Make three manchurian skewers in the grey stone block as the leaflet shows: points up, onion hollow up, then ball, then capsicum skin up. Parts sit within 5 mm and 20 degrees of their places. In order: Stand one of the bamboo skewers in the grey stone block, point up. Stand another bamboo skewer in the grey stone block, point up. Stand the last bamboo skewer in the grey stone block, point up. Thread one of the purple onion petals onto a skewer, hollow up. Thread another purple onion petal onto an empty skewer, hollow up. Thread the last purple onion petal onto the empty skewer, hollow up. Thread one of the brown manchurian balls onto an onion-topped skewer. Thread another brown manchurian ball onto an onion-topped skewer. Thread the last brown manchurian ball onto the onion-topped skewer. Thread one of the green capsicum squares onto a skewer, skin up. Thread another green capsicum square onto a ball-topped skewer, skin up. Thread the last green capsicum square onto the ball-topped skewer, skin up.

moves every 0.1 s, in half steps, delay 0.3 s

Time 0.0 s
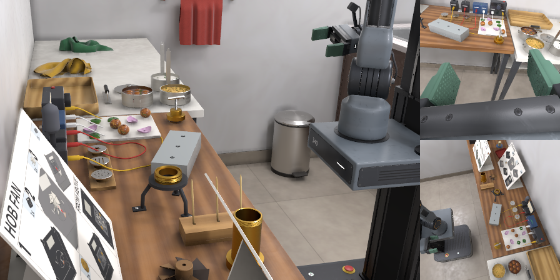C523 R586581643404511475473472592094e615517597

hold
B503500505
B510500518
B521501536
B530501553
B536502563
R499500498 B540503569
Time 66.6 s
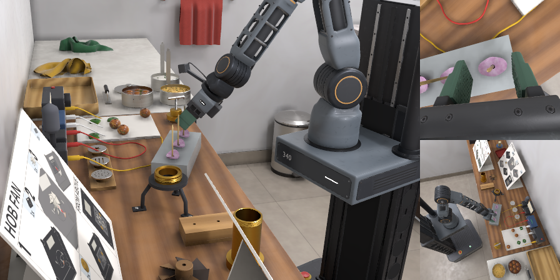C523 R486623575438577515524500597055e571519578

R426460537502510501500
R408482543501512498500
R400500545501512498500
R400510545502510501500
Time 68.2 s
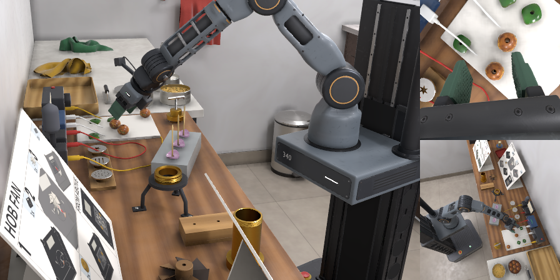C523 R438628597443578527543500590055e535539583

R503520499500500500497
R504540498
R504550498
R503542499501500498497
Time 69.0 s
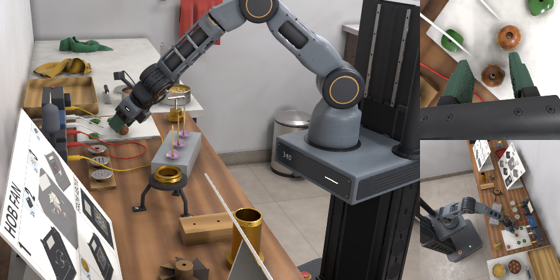C523 R438638597443578527543500590049e531544583

R499500502500500500497
hold
R500500500500500500497
hold
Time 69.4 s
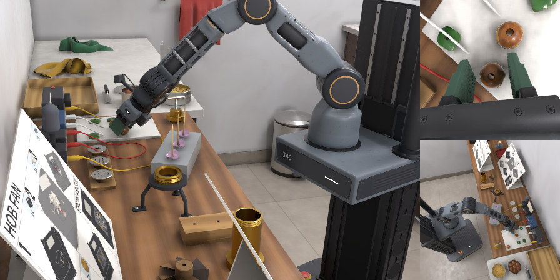C523 R438640597443578527543500590046e530545583

R500498500500500500497
R500500500
R500500500500500500497
hold
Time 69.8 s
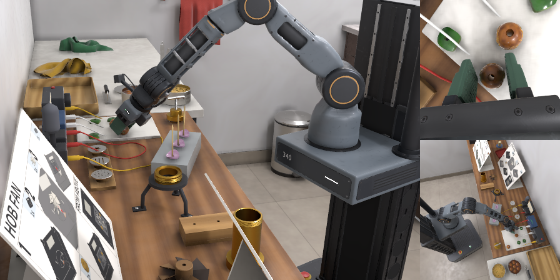C523 R438640597443578527543500590040e530545583

R500500500500500500497
hold
R501496498
R506472494500500500497
R509444489
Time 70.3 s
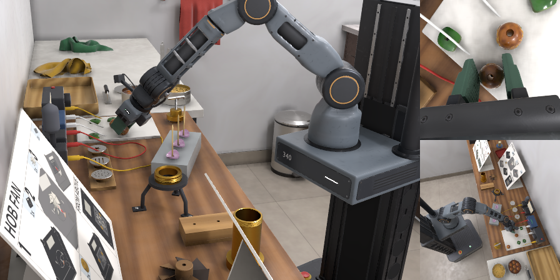C523 R438640597443578527543500590033e530545583

R513416482501498503500
R519402476501498503500
R527400467502496504500
R535404458502494504500
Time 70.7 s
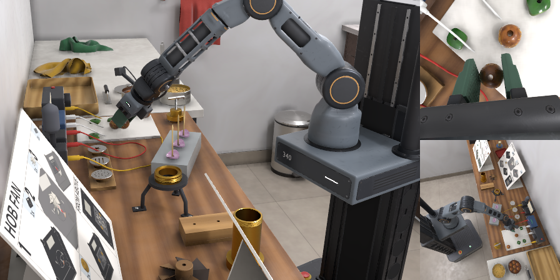C523 R439632595443578527543500590031e533541582

R546418444501492503500
R556432431500490500500
R565456420500488500500
R569474413499488497500
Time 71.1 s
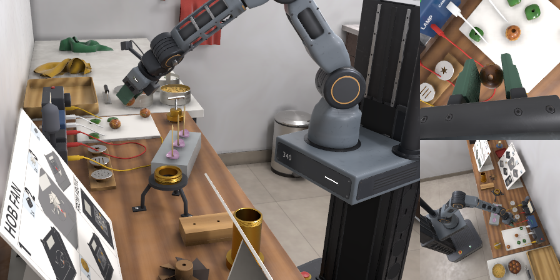C523 R445612588440576526540500592031e546531580

R574490409498486496500
R575498408499484495500
R576502406499484497500
R572504408499486497500
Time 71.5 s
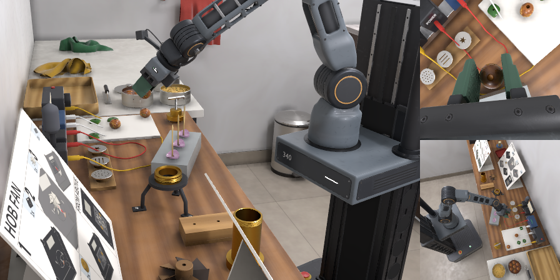C523 R459603572438576521532500595031e560523577

R566508411499486497500
R557512418498486496500
R545514429499488497500
R534514444498490499500
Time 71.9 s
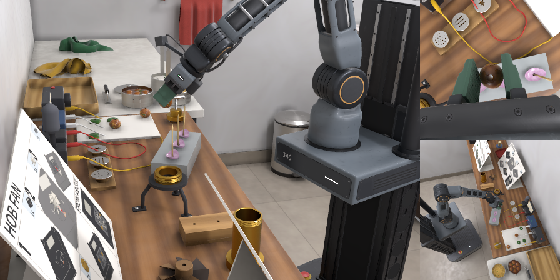C523 R474603553438577514521500598031e571520574

R518510467498494499500
hold
hold
hold
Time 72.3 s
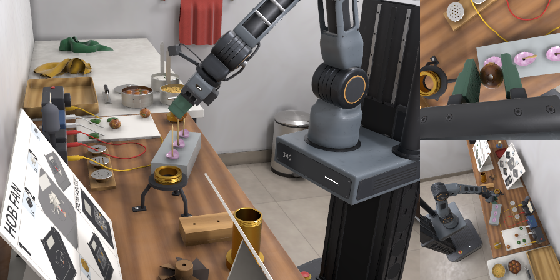C523 R483605540437577508514500599031e574519573

R482506503
R465510507
R468512506
R485512502
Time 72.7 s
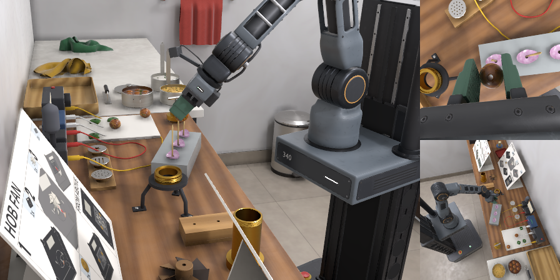C523 R483606539438578508513500599031e574519572

R498516499
R500528500
R500548500
R501568498
